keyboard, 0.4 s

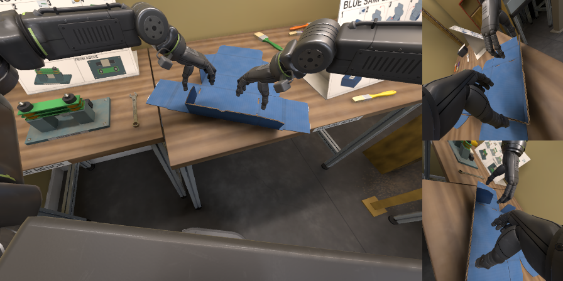R 115 351 365, 2 100 -2, -73 3 69, 72, tips 13 -3 104, 18 82 105, 3 81 105, -10 82 102, -23 81 89. L -37 350 426, 0 100 0, -93 0 -36, 71, tips 12 2 104, 17 -81 105, 4 -81 105, -10 -81 102, -23 -78 90. Base. Head 6 57. Camera 466, 0 84 54, 100 0 0

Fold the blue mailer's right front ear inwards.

R> d60 f2 s72 k4 e26 l2 L> d46 f21 s7 e23
